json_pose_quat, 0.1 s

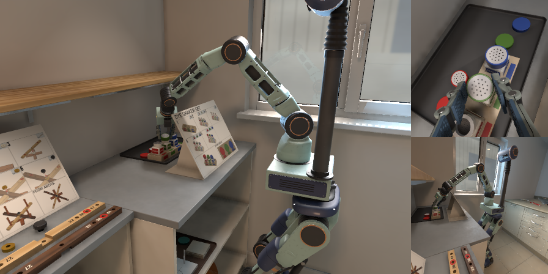R 661 -70 115, 39 -51 -77, -80 -60 0, 44. Base. Camera -112 1197 534, 38 -88 -28, -92 -40 1
{"arm": {"position": [0.661, -0.070, 0.115], "rotation": [0.152, 0.842, -0.418, 0.305], "gripper": 0.044}, "base": [0.000, 0.000, 0.000]}

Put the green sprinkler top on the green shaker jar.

{"arm": {"position": [0.662, -0.071, 0.114], "rotation": [0.151, 0.842, -0.417, 0.306], "gripper": 0.035}}
